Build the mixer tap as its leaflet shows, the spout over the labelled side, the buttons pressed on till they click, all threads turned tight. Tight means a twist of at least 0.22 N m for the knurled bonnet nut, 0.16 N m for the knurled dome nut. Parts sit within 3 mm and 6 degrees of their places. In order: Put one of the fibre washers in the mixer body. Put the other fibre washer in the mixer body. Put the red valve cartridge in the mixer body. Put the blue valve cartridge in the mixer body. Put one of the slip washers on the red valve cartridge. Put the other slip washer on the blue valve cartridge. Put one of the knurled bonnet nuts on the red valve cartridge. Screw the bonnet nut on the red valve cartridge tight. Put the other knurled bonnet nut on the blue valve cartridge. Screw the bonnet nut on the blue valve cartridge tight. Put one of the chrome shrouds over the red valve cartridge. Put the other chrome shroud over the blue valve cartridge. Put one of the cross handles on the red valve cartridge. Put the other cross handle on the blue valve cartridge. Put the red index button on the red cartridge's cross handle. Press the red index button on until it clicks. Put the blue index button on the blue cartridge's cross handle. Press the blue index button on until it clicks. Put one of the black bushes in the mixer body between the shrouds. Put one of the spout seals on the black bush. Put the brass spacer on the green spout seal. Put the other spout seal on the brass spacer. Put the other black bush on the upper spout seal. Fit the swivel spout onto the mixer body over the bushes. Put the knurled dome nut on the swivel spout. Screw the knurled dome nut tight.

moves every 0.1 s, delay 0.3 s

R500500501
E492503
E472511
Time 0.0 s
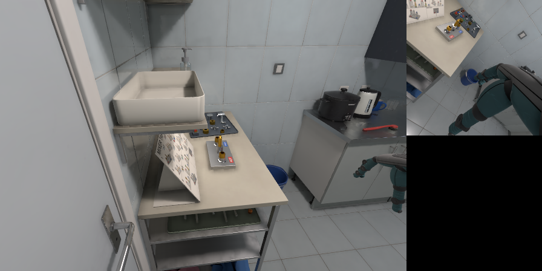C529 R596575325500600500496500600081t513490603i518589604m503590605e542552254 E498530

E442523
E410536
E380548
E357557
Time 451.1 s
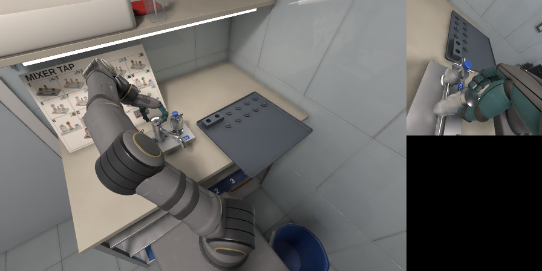C549 R456613367500600500600500506042t513511605i521565605m505566605e467566294 E466550

R501500501500484500500
R500499501500466501500
R500499501500448501500e536465468
R500499500500435500500
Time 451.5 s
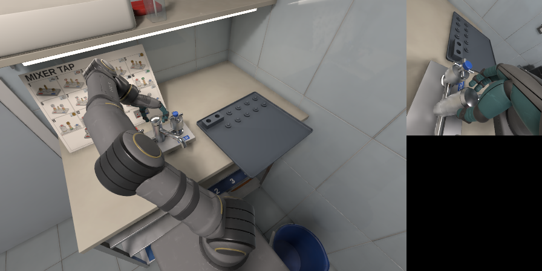C549 R456613367500600500599499512043t513511605i521566605m505567605e468565293 E466550

R501500500500429500500e571456479
R500500500500427500500
R499501501500427500500
R498502501500427500500e597484525
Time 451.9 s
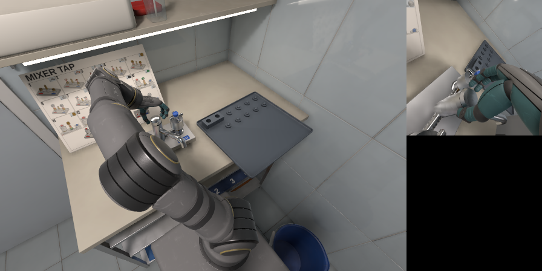C549 R456612368500600500572500570042t513512605i521566605m505567605e482552283 E466550

R498502500500427500500
R499500500500428501500
R500498500500428501500
R500499501500428501500
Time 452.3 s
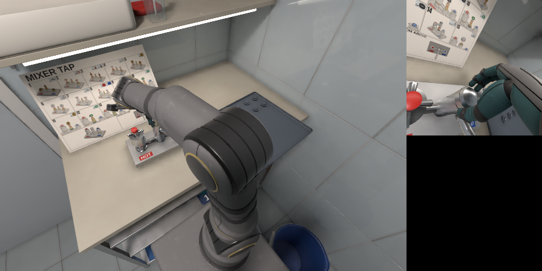C549 R456613368500600499496501600042t513512605i521566605m505567605e513545288 E466550

R500501502500427501500
R500503502500427500500
R500503501500427500500
R499502500500427500500
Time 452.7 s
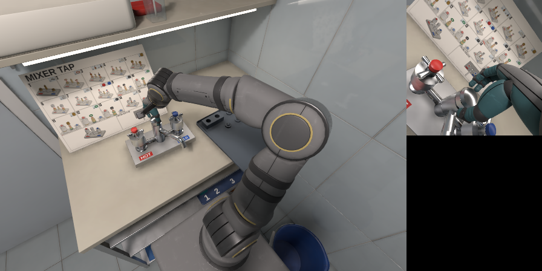C549 R455612367500600500424500565042t513512605i521566605m505567605e540557307 E466550

R500502500500428501500
R500502500499438501500
R500501500499450501500
R500500499500460500500
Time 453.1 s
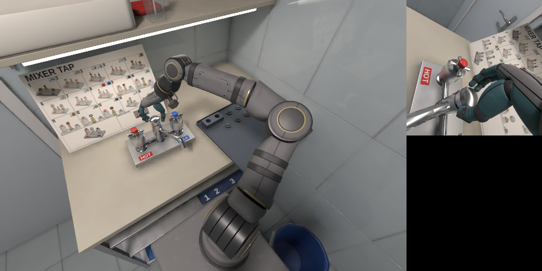C549 R455612367501600500401501488042t513512605i521566605m505567605e543579329 E466550

R500500499500466500500
R500500500500476500500
hold
hold
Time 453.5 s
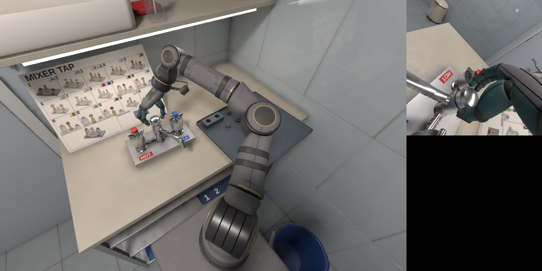C549 R455613367500600500420500440042t513512605i521566605m505567605e533586338 E466550

hold
hold
Rt500502500i499498500m500498500
Rt500505500i499495500m500496500
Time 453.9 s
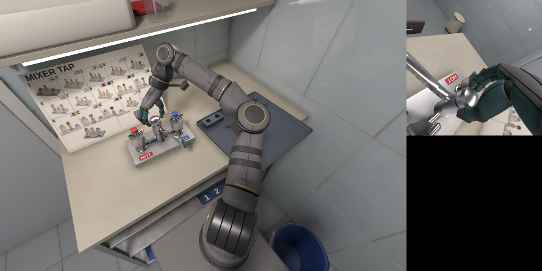C549 R455613367500600499427499431042t513512605i520566605m505567605e529587339 E466550

Rt500505500m500496500
Rt500505500i500496500m500496500
Rt500499500i500496500m500496500
Rt500499500i500496501m500496501
Ri500501500m500496500
Rm500495500
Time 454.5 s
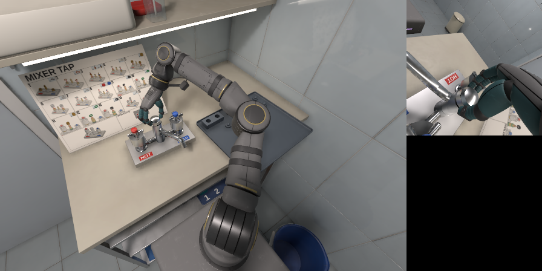C549 R455613367500600499427499431034t513515605i520561605m505562605e529587339 E466550

Rt500505499i500497499m500498499
Rt501515498i499491499m500494498
Rt502523494i499487497m500490496
Rt501520496i499490498m500491497
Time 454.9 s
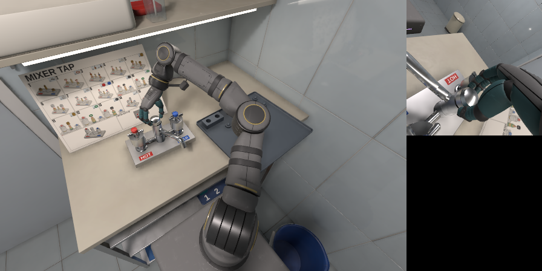C549 R455613367500600499427499431034t513514605i520561605m505559606e529587339 E466550

Rt501520495i499489497m500490496
Rm500490497
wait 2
R500499500501501500500
R500499500501507500500e507502499
R500499500500516500500
R500500500500534500500
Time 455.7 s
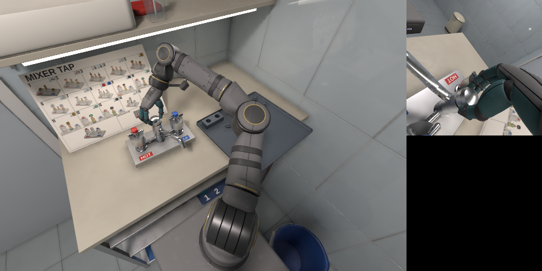C549 R455613367500600499427500432030t513516604i520558605m505559605e530587339 E466550

R500499501500552500500
R500499501500565500500t502522494i498489497m499489496
R500499501500571500500t502525493i498487497m499487495e535453450
R501499501500573501500t503527492i498486496m499486495
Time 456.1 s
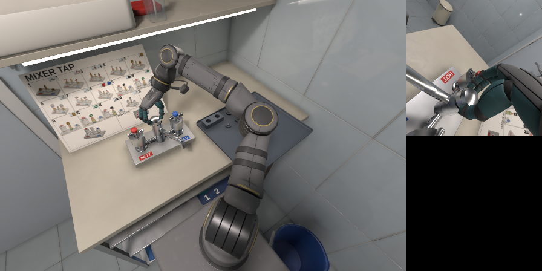C549 R455613367500600500409500457030t513516604i521558605m506559605e538584335 E466550

R501499501500573501500
R501499501500573501500
R501499501500573501500
R501500501500573500500
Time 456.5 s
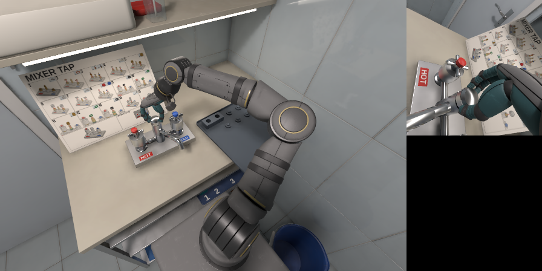C549 R455613367501600500407501537029t513517605i521558605m505559605e546567317 E466550

R501500501500573500500
R501500501501574500500
R502500501501573500500
R502500501501564499500
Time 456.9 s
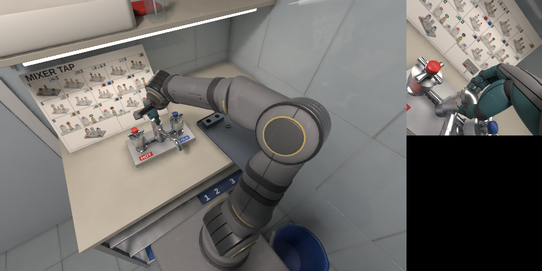C550 R458616365500600499463501593029t513517605i521558605m505559606e528550292 E466550

R501500500501554499500
R501500500500545500500t502524493i497487496m500487495e440518490
R501500500500541500500t502526492i497486496
R501500500500540500500
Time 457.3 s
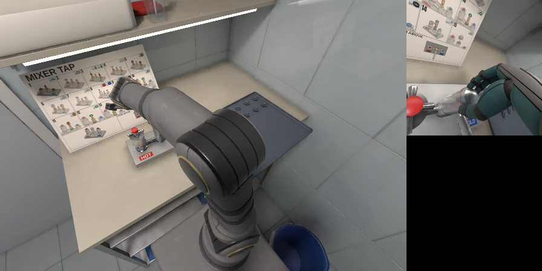C549 R456613368500600500537500593029t513517605i521558605m505558606e497547283 E466550

R501500500500540500500
R501500500500539500500e462524514
R501500500500539500500
R501500499500539500500
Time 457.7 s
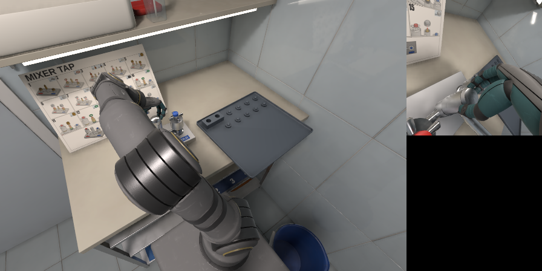C549 R456613368500600500575500566029t513517605i520558605m505558605e480554283 E466550

R501500499500539500500t503524493i498487496
R501500499499532500500t504526492i498486496
R501500499499523500500t506526492m499486494e490514519
R501499499499513500500
